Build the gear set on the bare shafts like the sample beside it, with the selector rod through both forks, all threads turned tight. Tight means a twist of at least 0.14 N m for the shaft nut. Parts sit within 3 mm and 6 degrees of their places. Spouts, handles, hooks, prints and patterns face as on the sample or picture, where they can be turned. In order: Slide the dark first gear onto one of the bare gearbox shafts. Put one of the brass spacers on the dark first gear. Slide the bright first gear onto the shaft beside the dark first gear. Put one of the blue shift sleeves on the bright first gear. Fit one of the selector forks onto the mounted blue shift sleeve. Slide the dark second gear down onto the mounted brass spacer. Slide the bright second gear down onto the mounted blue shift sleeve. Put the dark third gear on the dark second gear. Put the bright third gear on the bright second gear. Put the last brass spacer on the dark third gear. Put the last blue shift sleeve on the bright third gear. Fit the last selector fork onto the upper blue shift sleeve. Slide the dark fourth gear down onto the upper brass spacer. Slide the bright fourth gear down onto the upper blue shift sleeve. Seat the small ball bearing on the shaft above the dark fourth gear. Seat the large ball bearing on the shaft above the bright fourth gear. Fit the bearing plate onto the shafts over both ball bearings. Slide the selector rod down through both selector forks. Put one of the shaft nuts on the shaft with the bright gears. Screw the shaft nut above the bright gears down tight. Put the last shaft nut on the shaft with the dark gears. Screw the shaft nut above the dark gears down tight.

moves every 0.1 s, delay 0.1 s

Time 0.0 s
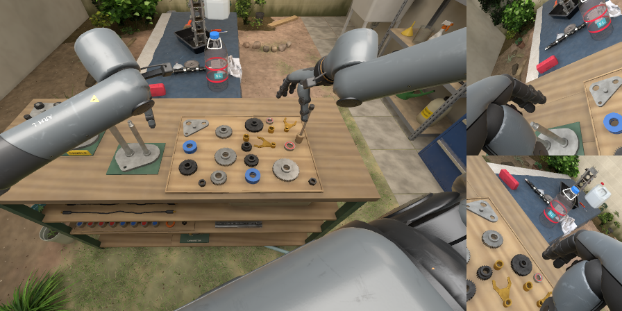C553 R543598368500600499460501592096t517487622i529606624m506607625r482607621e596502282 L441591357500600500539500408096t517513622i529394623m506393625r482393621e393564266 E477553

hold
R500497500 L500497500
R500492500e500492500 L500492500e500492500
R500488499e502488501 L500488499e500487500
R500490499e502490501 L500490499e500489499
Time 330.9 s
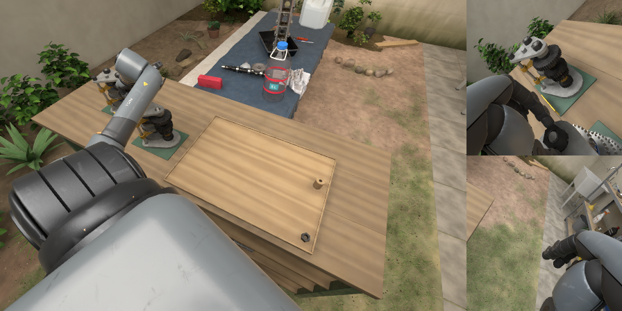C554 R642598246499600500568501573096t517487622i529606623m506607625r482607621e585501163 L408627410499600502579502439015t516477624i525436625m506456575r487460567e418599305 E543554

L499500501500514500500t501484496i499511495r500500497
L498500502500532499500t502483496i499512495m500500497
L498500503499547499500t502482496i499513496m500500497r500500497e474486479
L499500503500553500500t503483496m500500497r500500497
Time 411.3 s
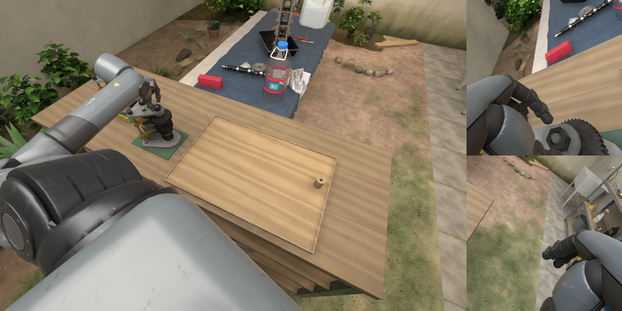C554 R642598245499600500568501573096t517487622i529606623m506607625r482607621e585501163 L425624403500600501492501400019t517478624i526429625m506456575r487460567e398583291 E543554

L500506499
L501506500
L501504500
L500502500
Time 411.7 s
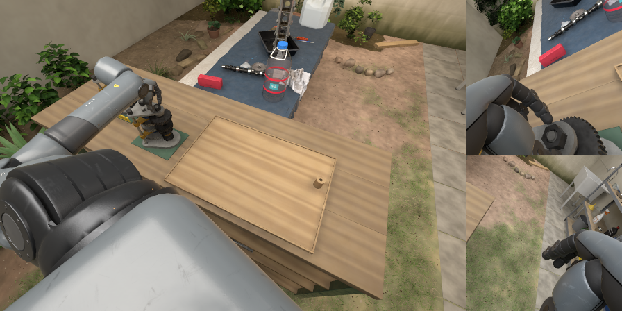C554 R642598245499600500568501573096t517487622i529606623m506607625r482607621e585501164 L425627403500600501488501401019t517478624i526429625m506456575r487460567e398583291 E543554

hold
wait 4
L499500499
hold
hold
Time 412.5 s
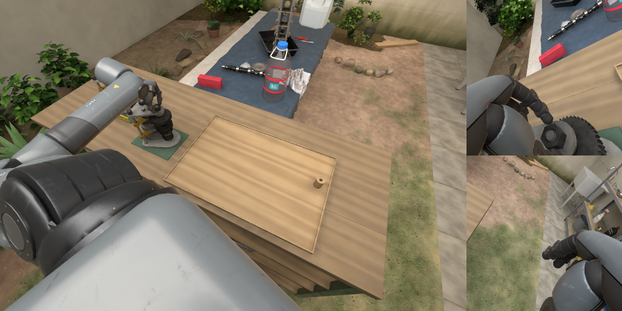C554 R642598245499600500568501573096t517487622i529606623m506607625r482607621e585501163 L425627402500600501489501401019t517478624i526429625m506456575r487460567e398583290 E543554

L500499501t500499500i500502500
Lt499493500i499507500
L501499501t500488500i499511500
Lt501489498i499511497m500501499r500500499
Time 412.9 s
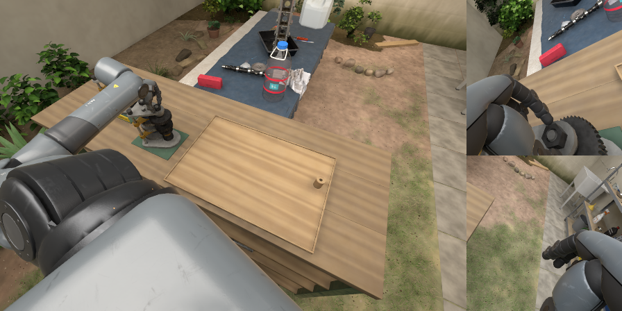C554 R642598245499600500568501573096t517487622i529606623m506607625r482607621e585501164 L425627403500600501489501401016t517477624i525432625m506456575r487460567e398583291 E543554

Lt503475491i498522490m500500497r500500497
L500500501t505461481i497535479
L500499501500501499500t506461481i497535479m500500497r500500497
L500498502500508499500t506468487i498528486m500500497r500500497
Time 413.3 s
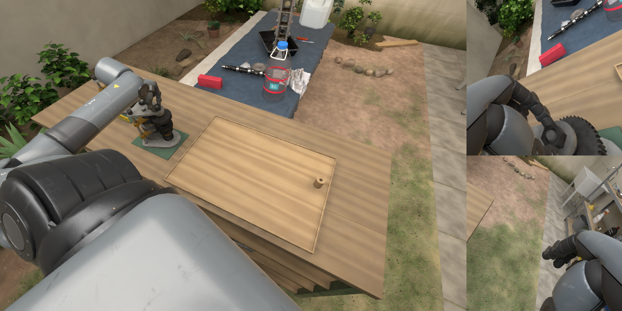C554 R642598245499600500568501573096t517487622i529606623m506607625r482607621e585501164 L425627403500600501489501401009t515472623i525438624m506456573r487460565e399583291 E543554

L500498503501515500500t507465484i497531483m500500497r500500497
L500498503501514500500t508461481i497534480m500500497r500500497
L500498502500510500500t507459479i497536478m500500497r500500497
L500498502500508500500m500500497
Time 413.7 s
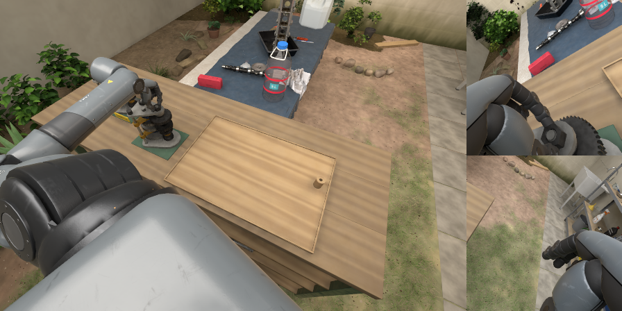C554 R642598245499600500568501573096t517487622i529606623m506607625r482607621e585501164 L425627403501600501472501404008t516472623i525438624m506456569r487460561e398580292 E543554

L500500500500499500500m500500497r500499497
L500500500m500500497
hold
L500500501500501500500t509460480m500499498r500499499
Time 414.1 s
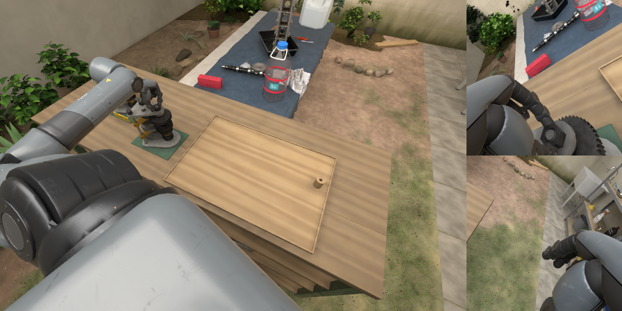C554 R642598245499600500568501573096t517487622i529606623m506607625r482607621e585501164 L425627403501600501472501404008t514471623i525438624m506456565r487459558e397580292 E543554

hold
hold
L500499502500504500500
L500498503501508500500
L500498503501509500500
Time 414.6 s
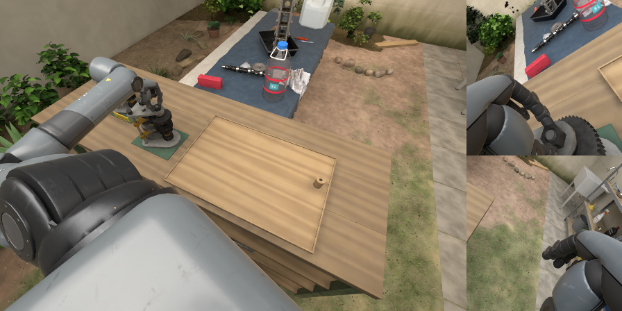C554 R642598245499600500568501573096t517487622i529606623m506607625r482607621e585501164 L425627403501600500470501405009t515472623i525438624m506455563r487458557e398580292 E543554

L501498502501510500500
L501499502500510500500
L501499502500510500500
L501498502500510500500
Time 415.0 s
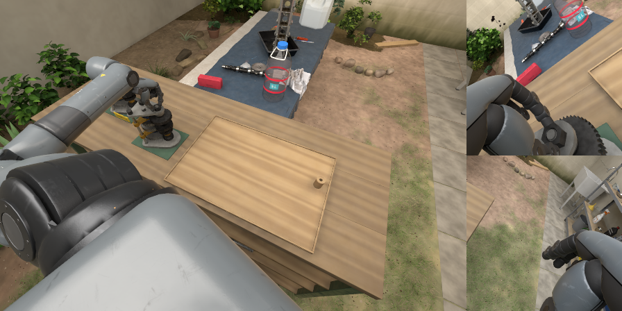C554 R642598245499600500568501573096t517487622i529606623m506607625r482607621e585501164 L425627403501600501456501410009t517472623i525438624m506455563r487458557e398579294 E543554

L501499502500510500500
L501499502501510500500
L501498502501510500500
L502499502500511500500
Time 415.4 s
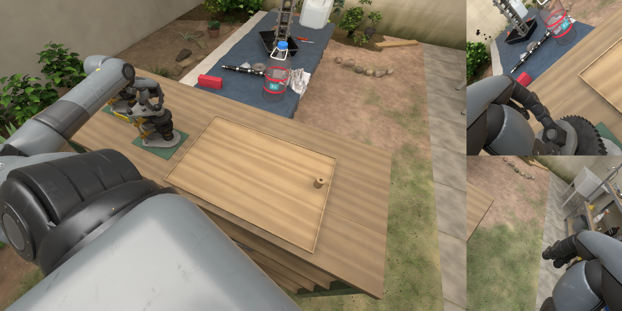C554 R642598245499600500568501573096t517487622i529606623m506607625r482607621e585501164 L425627403501600501446501416009t518472623i525438624m506455563r487458557e398578295 E543554

L502499502500511499500
L502499501500508499500
L501500500500499500500t502458479i497536479r500499500
hold
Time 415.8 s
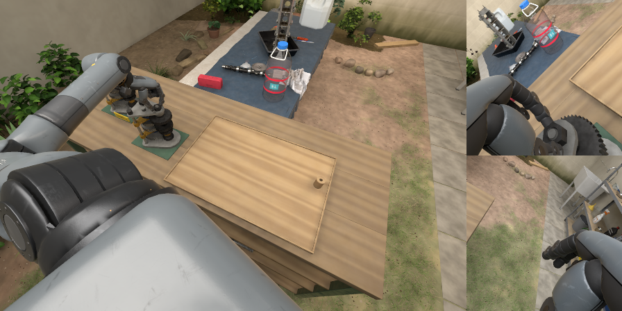C554 R642598245499600500568501573096t517487622i529606623m506607625r482607621e585501164 L425627404501600501436501423010t521473623i525438624m506455563r487458557e399578297 E543554

L501500500
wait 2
Lt500466486i497530485
L501499501t500486496i499512496
Lt500501500i500499500
L501498501i500499500
